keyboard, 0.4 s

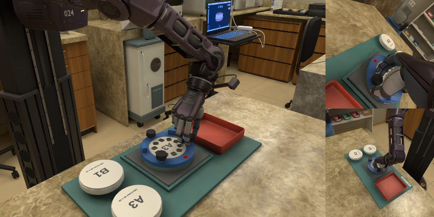R 70 360 555, 0 100 1, -58 1 -81, 32, tips 12 17 104, 20 61 105, 5 62 105, -9 34 55, -18 32 50. Base. Camera 427, 0 45 89, 100 0 0

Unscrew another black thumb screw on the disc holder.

> x12 thumb 0 6 0 index 0 -7 0 middle 0 -7 0
